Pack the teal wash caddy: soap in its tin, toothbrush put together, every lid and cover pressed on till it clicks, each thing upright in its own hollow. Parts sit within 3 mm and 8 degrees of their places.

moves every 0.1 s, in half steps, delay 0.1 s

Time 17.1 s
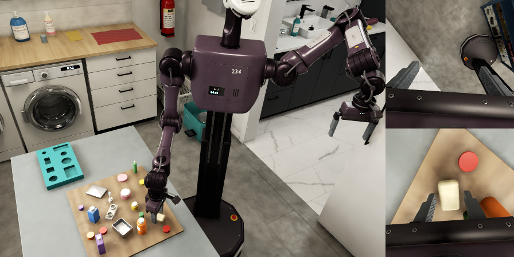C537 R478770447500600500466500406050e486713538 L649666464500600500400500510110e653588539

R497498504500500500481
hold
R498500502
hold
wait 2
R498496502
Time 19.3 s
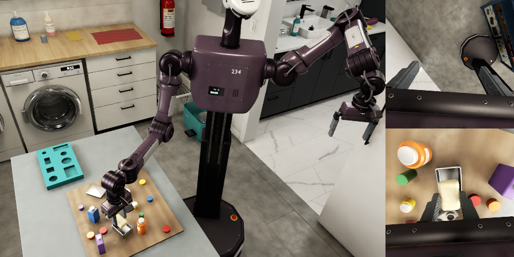C537 R442760434501600500436501423035e477709518 L649666464500600500400500510110e653588539

R500500502
R500500500
R507504493
R514510490500500502500
R511520493
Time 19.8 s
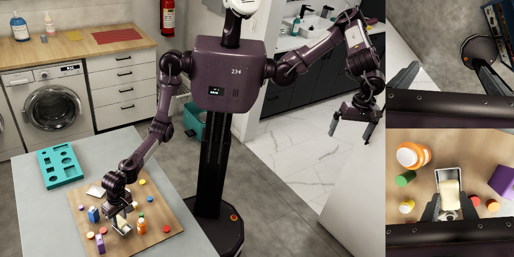C537 R442761433500600500436500423035e477709517 L649666464500600500400500510110e653588539

R504526499
R500522502
R498514502500500500510
hold
hold
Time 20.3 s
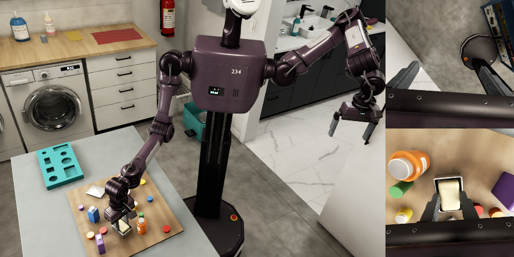C537 R444766432499600500436500423035e477708516 L649666464500600500400500510110e653588539

hold
hold
R499502504
hold
hold
R492484513500498498500
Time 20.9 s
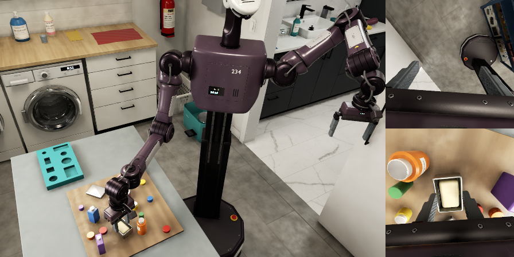C537 R444766432499600500436500423045e477708516 L649666464500600500400500510110e653588539

R480466528498494498525
R459460551498490500500
R443464573500484500500
R436468582500482500500
R434474582500482500500
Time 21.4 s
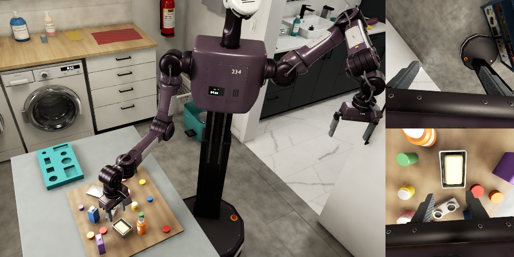C537 R434758445500600499444500417069e477711526 L649666464500600500400500510110e653588539

R434488582502482500500e509504523
R434502584502484500500
R436520582500484500500
R436532580500484500500
R444538571500484500500
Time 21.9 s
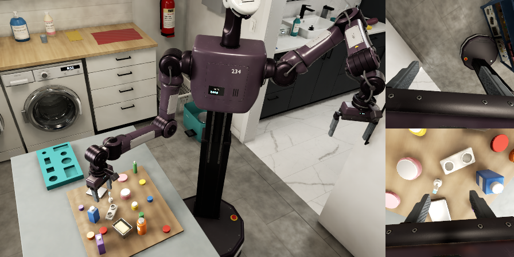C537 R416758467500600499459499409070e480712532 L649666464500600500400500510110e653588539

R451536560500486500500
R465534546502492500500
R478530529502496500500
R490518515
hold
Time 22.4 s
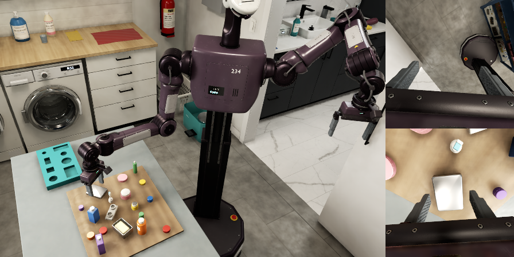C537 R406768480501600500467500405070e478712533 L648666464500600500400500510110e653588539

hold
R500498502
hold
hold
R498512502
R500524502
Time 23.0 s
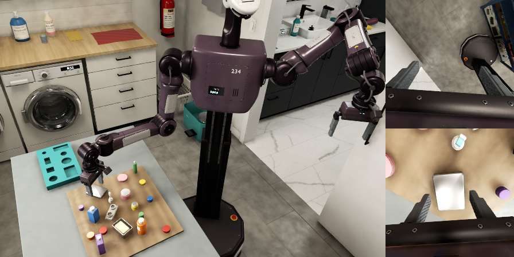C537 R406769480500600500467500405070e478712534 L648666464500600500400500510110e653588539

R500522502
R500516502
hold
hold
R500500502500498502460
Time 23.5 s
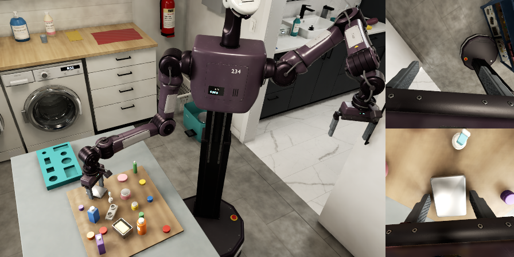C537 R406773480500600500467500405070e477712534 L648666464500600500400500510110e653588539

R500500502500498502460
R500498502500500500460
hold
R500500502
R500500502498500500460
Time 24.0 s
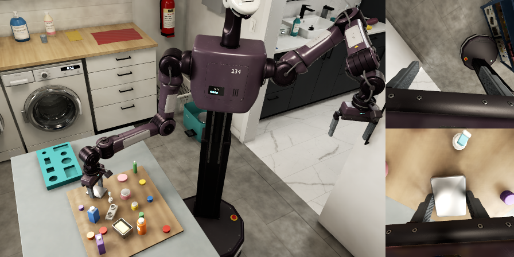C537 R406773480500600500468500405056e477712534 L648666464500600500400500510110e653588539

R500498500498500500490
R505482495500502500490
R512462488500504500490
R517440478500506500500
R524424469500508500500
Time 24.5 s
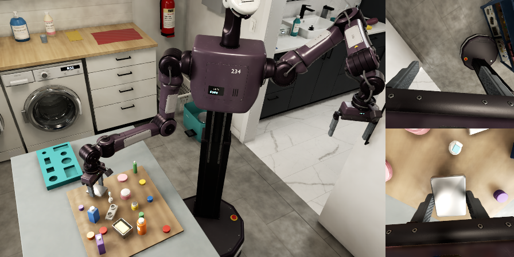C537 R408765477500600500465500406056e479712533 L648666464500600500400500510110e653588539

R534432456500510500500
R544450446500512498500
R551472436500514498500
R554486429500516500500
R557494427500518500500
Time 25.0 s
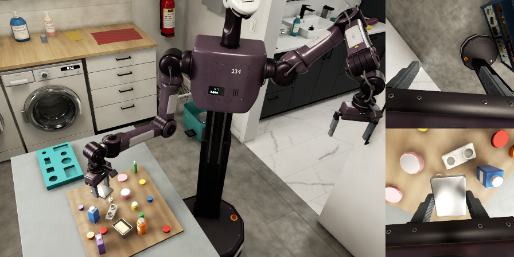C537 R421753460500600500454500411056e478711530 L648666464500600500400500510110e653588539

R556494429498518500500
R556502429498516500500
R554510431498514500500
R547522440500514500500
R539532451500512500500
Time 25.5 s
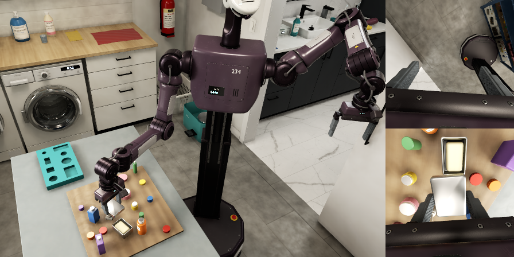C537 R436755441499600501440500420056e476710522 L649666464500600500400500510110e653588539

R527532465498508500500
R517526478
R509516491498502498500
hold
hold
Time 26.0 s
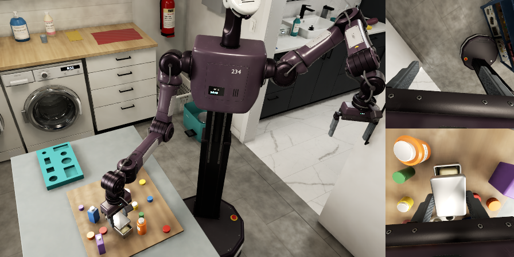C537 R441762435500600500437500422056e477709518 L649666464500600500400500510110e653588539

hold
R503506490504502486500
R511510479508502475500
R510510483505500480500
R503510496
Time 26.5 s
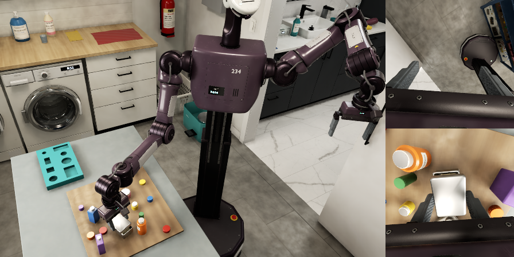C537 R443763432513599504437511423056e478706510 L649666464500600500400500510110e653588539

R499510504
R499508506
R502506500
R505502497
R508500499
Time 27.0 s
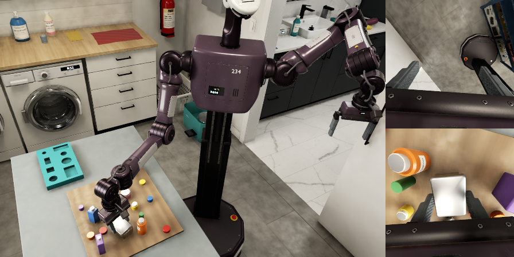C537 R443766431513599503437511423056e478706510 L649666464500600500400500510110e653588539

R507500505500500502500
R505500509499500506500
R503500506497500508500
R501502504497500510500
R500504502497500510500
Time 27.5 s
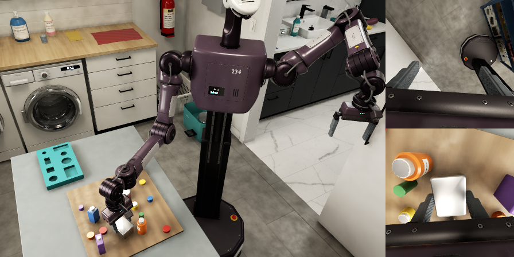C537 R445766432507600502436506423056e479707514 L649666464500600500400500510110e653588539

R500506502497500510500
R500508502497500510500
R500514502499500508500
R500518502
R499522504
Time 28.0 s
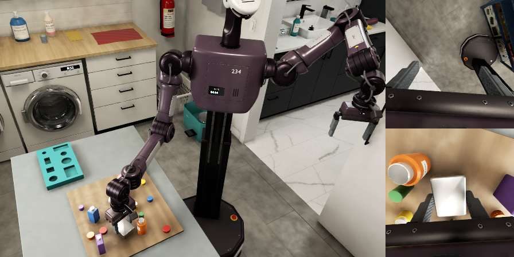C537 R445768432499600500436500423056e477708516 L649666464500600500400500510110e653587539

R500522502
R500512502500500498500
R500498502
R500484502
R499470504
